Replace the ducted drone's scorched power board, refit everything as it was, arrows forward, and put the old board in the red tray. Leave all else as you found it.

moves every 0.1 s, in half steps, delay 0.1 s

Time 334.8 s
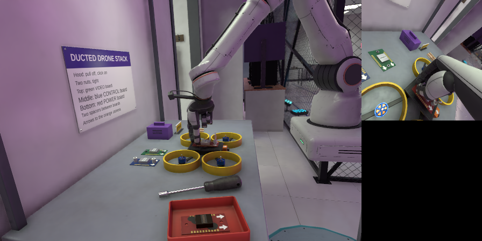C514 R513573457499600501493499600003t520554677i534578678m510579678r485561580l469559573e596440433

Rt501506498i499497499m499497498
Rt500502500i500499500m500499500
Rt500499500i500501500m500501500
Rt500499500i500501500m501501500
Rt500498500i500502500m500502500
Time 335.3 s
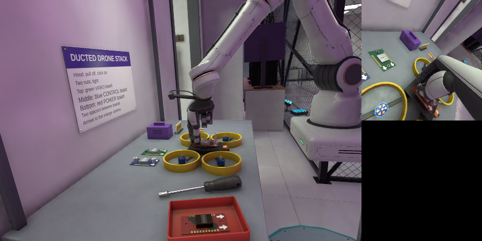C514 R513573457499600501493499600006t520553677i534579678m509581678r485561580l469559573e596440433

Rt500497500i500502500m500503500
Rt500494500i500506500m500506500r500499502l500499502
Rt501494500i500506500m500507500r500500505l500500504
Rt501496500m500504500r500497508l500499505
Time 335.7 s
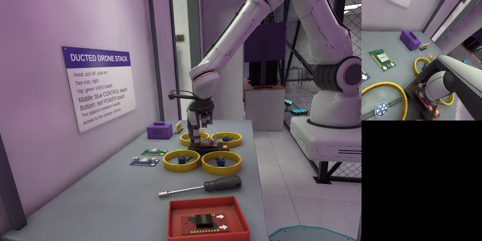C514 R513573457499600501493499600017t520547677i534584678m510586678r485560582l468559574e596440433

Rm499501500r500499505l502496505
Rl501497506
Rm500499500r500500503l500500504
Rl500501504
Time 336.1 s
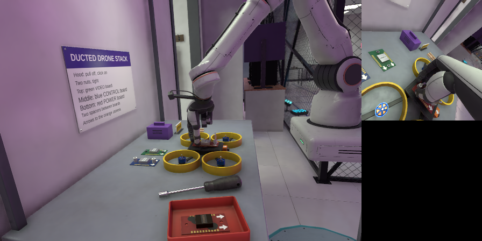C514 R513573457499600501493499600020t521546677i534586678m509587678r486559588l469556581e596440433

Rr500500503
Rr500500503
R502496500l501499501
R502486500r500499502l501499501
R502472500
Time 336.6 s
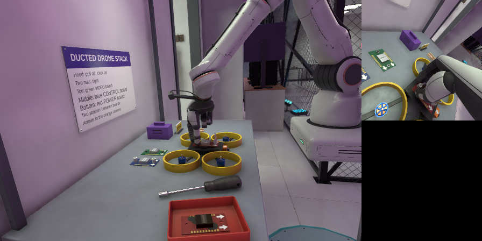C514 R513573457499600501493499600019t521546677i534586678m509587678r486559592l469556584e596439433

R502450500r500499501
R502434500t500498500i499502500m500502500r500499501
R496426499500502500500t500493500i499508500m500507500
R485434495500504500500t500491500i500510500m500509500
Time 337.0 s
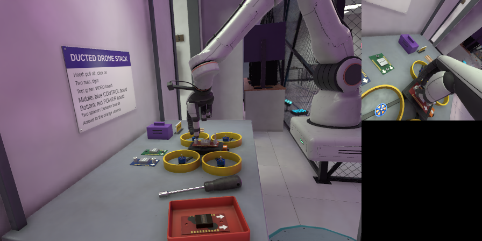C514 R513561457499600501493499600022t521545677i534587678m509588678r486557593l470555585e603436434

R453462480500512498500
R423492466500518498500i500503500
R409510457502522498500
R407510456502522500500
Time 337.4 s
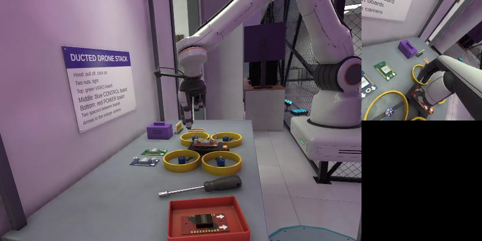C514 R500554452500600502504498600038t521537677i534596678m509596678r486557594l470555585e591443431

R409510458500522500500
R414510462500520500500
R421514465500518500500
R429516469500516502500
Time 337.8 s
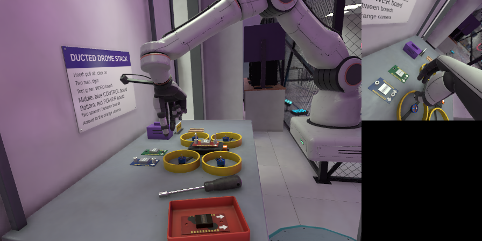C514 R480556443501600503520496598038t521537677i533596678m509596678r486557594l470555585e571462425

R448522477500512502500
R472524488
R490520498
R498508502499500504500
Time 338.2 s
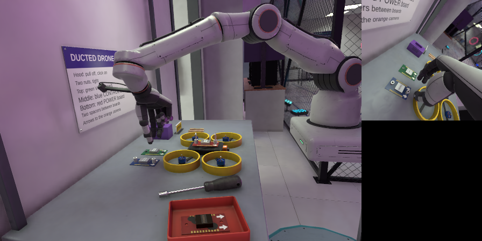C514 R471561438502600504528496596038t521537677i533596678m509596678r486557594l470555585e563474423

hold
hold
hold
R497506504
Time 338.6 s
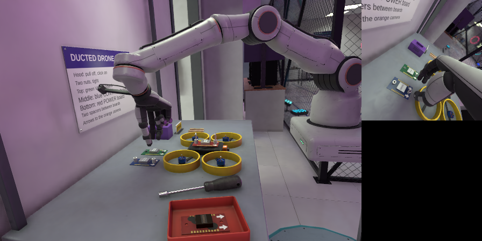C514 R470562438501600504528496596038t521537677i533596678m509596678r486557594l470555585e564474423

R489516506
R476532509
R467544511
R465554513
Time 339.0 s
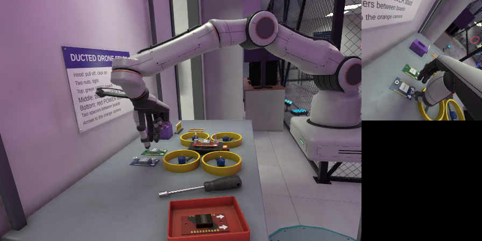C514 R466567439501600504528496596038t521537677i533596678m509596678r486557594l470555585e559483423

R467552511
R480548508
R491540504
R498528502
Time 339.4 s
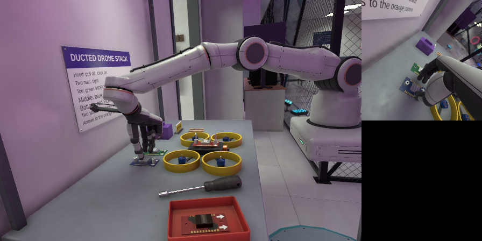C514 R460579441502600504528496596038t521537677i533596678m509596678r486557594l470555585e555497424

R500518500
hold
hold
hold
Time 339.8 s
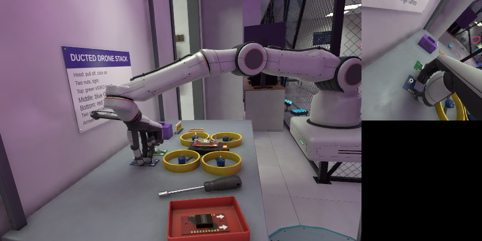C514 R460582441501600504528496596038t521537677i533596678m509596678r486557594l470555585e554498424

Rt500505500i500498500m500496500
Rt500507500i500495500m500494500
Rt500507500
Rt500506500i500495500m500494500
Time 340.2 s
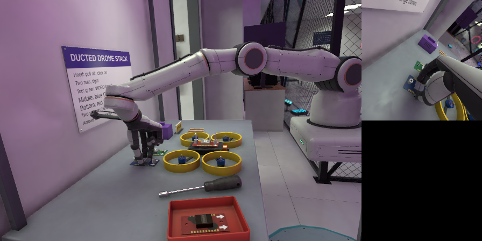C514 R459582441501600504528496596030t521541677i533593678m509592678r486557594l470555585e554498424

Rt500502499i501500500m500498499
Rt501505498i500499499m499497498r500500499l501500499
Rt501510497i499497499m499496498r500500496l501500496
hold
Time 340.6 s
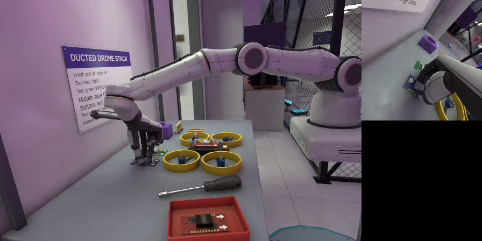C514 R459582441501600504528496596028t521543677i534592678m509591678r486557592l470555583e554498424

Rt501508498r500500496l501501496
Rr500500496l501501496
Rt500508498r500501496
Rr500501496l500501497
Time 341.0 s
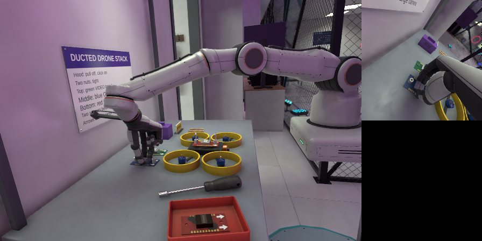C514 R459582441501600504528496596027t521543677i533592678m509591678r486557587l470556578e554498424

Rr500501496l500501497
hold
Rr500501496l500501497
hold
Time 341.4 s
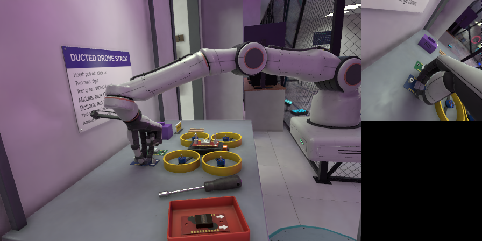C514 R459582441501600503528496596027t521543677i533592678m509591678r486558583l470558575e554498424

R506498501
Rr499502498l500501498
hold
hold
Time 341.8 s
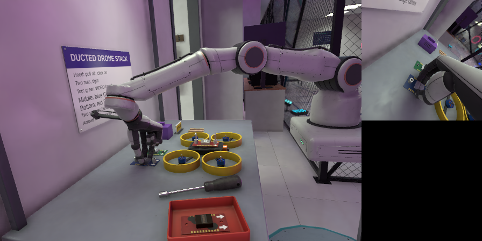C514 R460582441501600504528496596027t521543677i533592678m509591678r486560580l469559572e555497424

R502488502t500511498i500495499m500494498r500501500
R504476503t500512497i500494498m500493497r500501500
R504452501
R504430501t500513496
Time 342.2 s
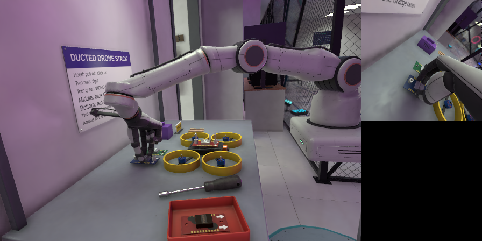C514 R460577441501600503528496596027t521543677i534591678m509591678r486561580l469559572e555494424

R506410501
R511404504i499495499
R529424508
R549454510
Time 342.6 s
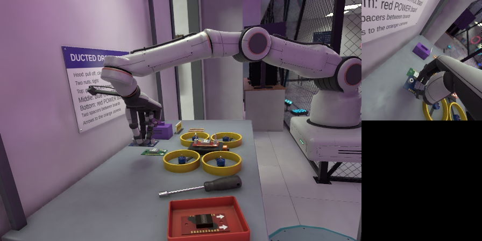C514 R462559442500600503528497596027t521543676i534591678m509591678r486561580l469559572e559483425

R561472513500498498500
R571480513
R583490515
R592496517
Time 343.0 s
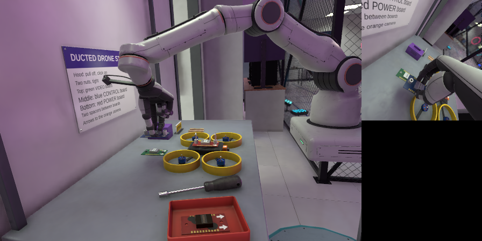C514 R477556444500600503526497596027t521543676i534591678m509591678r486561580l469559572e570463427

R602496521
R608496520500500498500
R608498520
R608498520
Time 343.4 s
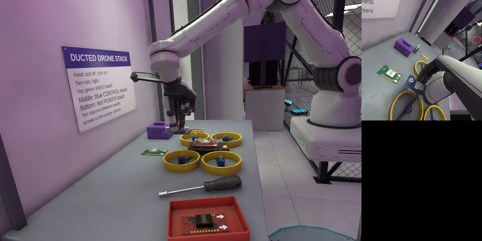C514 R499556448500600503526497597027t521543676i534591678m509591678r486561580l469559572e587446429

R610498521
R606498522
R596500520500498498500
R576506516
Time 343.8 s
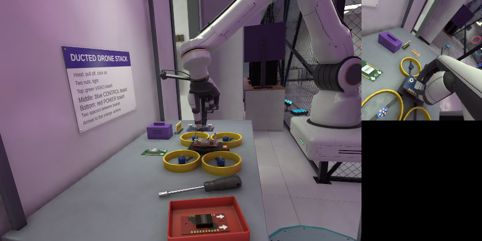C514 R522556452499600503525498597027t521543676i534591678m509591678r486561580l469559572e603436433

R547514510
R520516504
R506508501
hold
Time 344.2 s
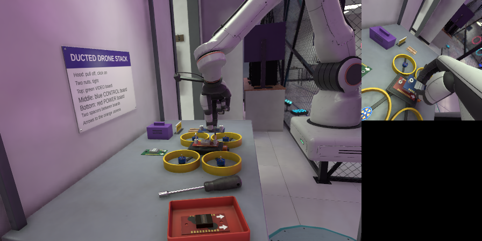C514 R528559453500600503525497597027t521543676i534591678m509591678r486561580l469559572e606434433

R502498500500500498500
Rt502513497i499494499m500493498
hold
hold
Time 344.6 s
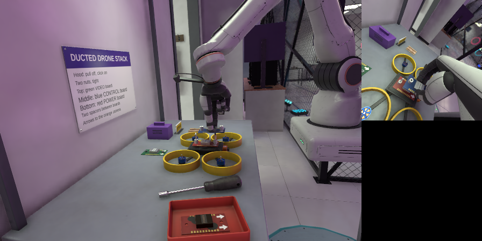C514 R528559453501600503525497597027t521543677i533591678m509591678r486561580l469559572e606435433

hold
R500498502
hold
hold
R502500502
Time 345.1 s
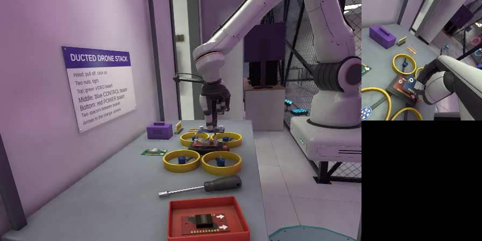C514 R528559453501600503525497597027t521543677i533591678m509591678r486561580l469559572e606435433

hold
hold
R495498505
R486498507
